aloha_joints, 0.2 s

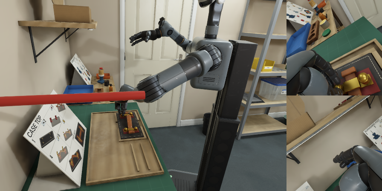R joints 9 81 21 137 -104 52 -75, 460 -118 1330, 35 85 -40, 91 -40 -5, 96, tips 17 -13 122, 29 106 123, 6 107 125, -18 107 121. L joints 54 49 -87 104 39 -34 36, 526 24 872, 0 2 -100, -62 78 1, 7, tips 18 -35 123, 25 -58 125, 6 -58 125, -13 -40 63. Torso joints 753. Base. Camera 218 1036 1440, 15 -91 -38, -98 -19 5
[0.950, 0.858, -1.518, 1.819, 0.679, -0.588, 0.628, 0.07, 0.018, -0.035, 0.123, 0.025, -0.058, 0.125, 0.006, -0.058, 0.125, -0.013, -0.040, 0.063, 0.152, 1.405, 0.362, 2.383, -1.807, 0.916, -1.304, 1.00, 0.017, -0.013, 0.122, 0.029, 0.106, 0.123, 0.006, 0.107, 0.125, -0.018, 0.107, 0.121, 0.753, 0.000, 0.000, 0.000]

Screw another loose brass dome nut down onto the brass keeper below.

[1.150, 0.856, -1.691, 1.765, 1.110, -0.409, 0.190, 0.00, 0.016, -0.040, 0.122, 0.025, -0.055, 0.124, 0.006, -0.055, 0.123, -0.013, -0.040, 0.062, 0.157, 1.408, 0.356, 2.378, -1.804, 0.914, -1.306, 1.00, 0.017, -0.013, 0.122, 0.029, 0.106, 0.124, 0.006, 0.107, 0.125, -0.018, 0.107, 0.121, 0.752, 0.000, 0.000, 0.000]
